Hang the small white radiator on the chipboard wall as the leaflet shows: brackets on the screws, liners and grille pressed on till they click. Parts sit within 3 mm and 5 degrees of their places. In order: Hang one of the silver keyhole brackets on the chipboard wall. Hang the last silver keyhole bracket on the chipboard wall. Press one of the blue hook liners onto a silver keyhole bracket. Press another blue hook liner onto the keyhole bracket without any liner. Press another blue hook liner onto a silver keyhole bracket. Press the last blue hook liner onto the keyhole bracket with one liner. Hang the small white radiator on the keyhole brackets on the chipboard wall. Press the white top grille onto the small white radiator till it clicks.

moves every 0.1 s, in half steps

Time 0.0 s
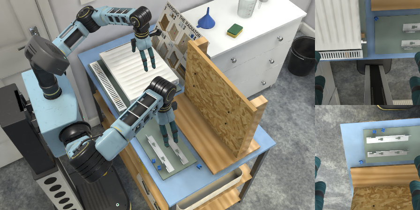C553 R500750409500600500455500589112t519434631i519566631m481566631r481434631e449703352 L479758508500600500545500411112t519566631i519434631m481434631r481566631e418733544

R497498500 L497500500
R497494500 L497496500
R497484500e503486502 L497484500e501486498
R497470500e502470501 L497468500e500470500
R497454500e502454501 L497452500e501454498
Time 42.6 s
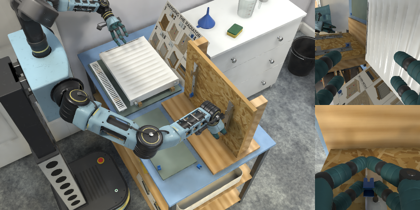C553 R561811443527595517449499586000t519493630i519504630m481514631r481489631e486740389 L446798582552544426475590536064t519540631i519460631m481460631r481540631e362740582

R536518514
hold
hold
hold
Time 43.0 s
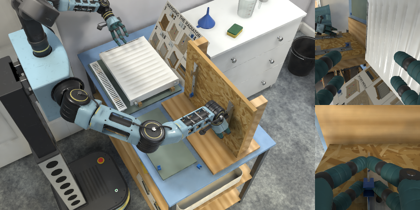C553 R565813445527595517449500586000t519493630i519504630m481514631r481489631e487741395 L446798583551544426475590536064t519540631i519460631m481460631r481540631e362740582

hold
hold
hold
R497500503
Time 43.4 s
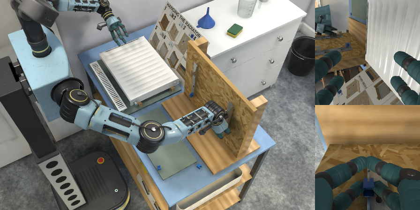C553 R565813445528595517449500586000t519493630i519504630m481514631r481489631e487741395 L446798583551544426475590536064t519540631i519460631m481460631r481540631e362740582

R496500502
hold
hold
hold
R500508497
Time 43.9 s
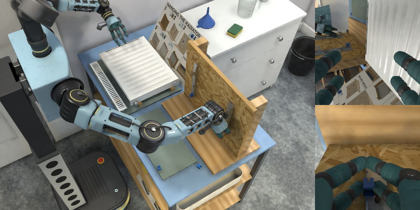C553 R565813445528595517449500586000t519493630i519504630m481514631r481489631e487741395 L446798583551544426475590536064t519540631i519460631m481460631r481540631e362740582

R498516496497502503500
R498522496496500504500
R496524496495500506500
R497524497495500506500
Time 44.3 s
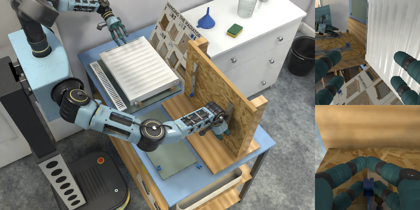C553 R565817445525596515449500586000t519493630i519504630m481514631r481489631e488743397 L446798583551544426475590536064t519540631i519460631m481460631r481540631e362740582

R497524497495500506500
R499524499
R500522500
R500516500
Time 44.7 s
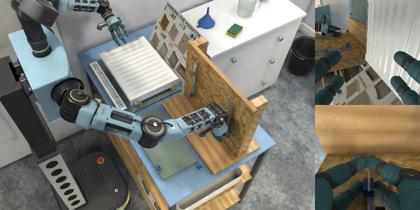C553 R565821445523597513449500586000t519493630i519504630m481514631r481489631e488744402 L446798583551544426475590536064t519540631i519460631m481460631r481540631e362740582

R499508499
R499498499
R499490499e506486500
R499488499e506488500
